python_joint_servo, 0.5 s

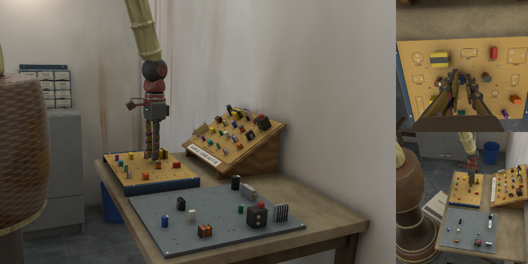R joints 2 32 45 84 -1 18 16, 554 -21 53, 0 -1 -100, -31 -95 0, 13. Torso joints 413. Camera -152 -984 412, 67 71 -23, 73 -68 4
arm.servo_j([0.040, 0.565, 0.782, 1.471, -0.015, 0.316, 0.285])
arm.gripper.move(0.013)
torso.move(0.413)

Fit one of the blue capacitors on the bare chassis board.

arm.servo_j([0.040, 0.573, 0.784, 1.465, -0.016, 0.312, 0.286])
arm.gripper.move(0.008)
